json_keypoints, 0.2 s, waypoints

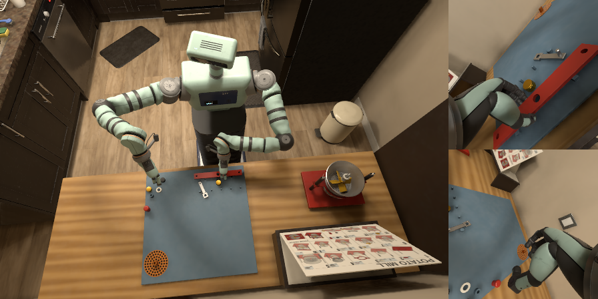R 508 -295 286, 3 -14 -99, 91 42 -3, 28, tips 13 12 90, 13 67 92, 5 36 62. L 430 -14 25, 0 0 -100, -100 0 0, 25, tips 13 -20 104, 18 -57 106, 4 -58 105. Base. Camera 847 -36 1207, -43 3 -90, 10 99 -1
{"right": {"points": [504.8, -278.3, 404.9, 486.6, -305.0, 286.9, 529.7, -285.0, 285.3], "thumb": [12.8, 11.6, 90.3], "index": [13.0, 67.1, 91.6], "middle": [5.4, 36.4, 62.1]}, "left": {"points": [429.5, -14.2, 144.9, 407.1, -13.7, 24.9, 452.0, -13.9, 24.9], "thumb": [12.7, -20.4, 104.3], "index": [18.0, -57.4, 105.6], "middle": [3.7, -58.4, 105.0]}, "base": [0.0, 0.0, 0.000]}

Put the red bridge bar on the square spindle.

{"right": {"points": [504.6, -278.3, 405.0, 486.3, -305.1, 287.0, 529.7, -285.0, 285.4], "thumb": [12.4, 11.1, 90.5], "index": [12.7, 67.1, 91.6], "middle": [5.5, 36.6, 61.8]}, "left": {"points": [430.0, -11.1, 164.3, 415.2, -10.6, 44.3, 445.0, -10.7, 44.3], "thumb": [14.9, -39.7, 98.7], "index": [16.8, -43.3, 101.5], "middle": [3.7, -52.2, 103.1]}}
